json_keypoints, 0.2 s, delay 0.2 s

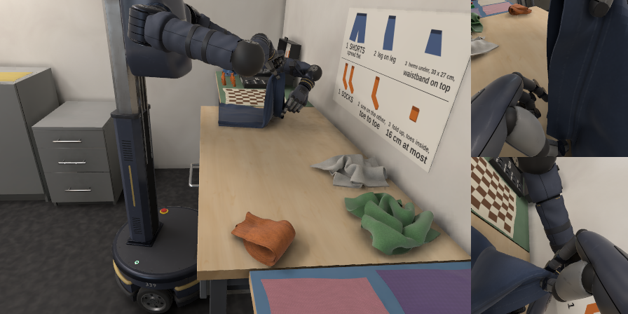R 475 137 357, 43 29 -86, 6 94 35, 0, tips 13 37 125, 17 52 126, 6 45 63, -10 43 56, -22 42 51. L 515 134 205, -55 -3 -84, 3 100 -5, 42, tips 15 -7 124, 15 -86 126, 7 -43 74, -10 -40 66, -22 -39 59. Base. Camera 437 -1190 624, -8 89 -45, 99 11 4
{"right": {"points": [423.5, 102.5, 460.1, 474.7, 127.5, 354.0, 475.9, 146.2, 360.9], "thumb": [12.6, 36.7, 124.6], "index": [16.7, 52.1, 125.8], "middle": [6.1, 44.7, 62.8], "ring": [-10.2, 43.1, 55.9], "little": [-22.0, 41.8, 50.8]}, "left": {"points": [581.0, 137.5, 305.9, 516.2, 164.9, 203.8, 514.6, 102.6, 207.2], "thumb": [15.0, -7.2, 124.3], "index": [15.4, -85.9, 125.6], "middle": [6.6, -43.4, 73.8], "ring": [-9.8, -40.2, 66.2], "little": [-21.7, -39.3, 59.3]}, "base": [0.0, 0.0, 0.000]}

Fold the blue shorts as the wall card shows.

{"right": {"points": [423.5, 102.1, 460.4, 474.6, 127.2, 354.3, 475.9, 145.9, 361.2], "thumb": [18.9, 68.5, 110.6], "index": [23.1, 20.1, 108.9], "ring": [-10.7, 42.7, 55.5], "little": [-21.5, 41.6, 51.2]}, "left": {"points": [575.9, 137.5, 303.0, 510.4, 165.7, 201.6, 507.6, 103.7, 205.2], "thumb": [14.9, -7.4, 124.3], "index": [15.4, -86.1, 125.6], "ring": [-9.8, -40.2, 65.9], "little": [-21.2, -39.6, 58.6]}}
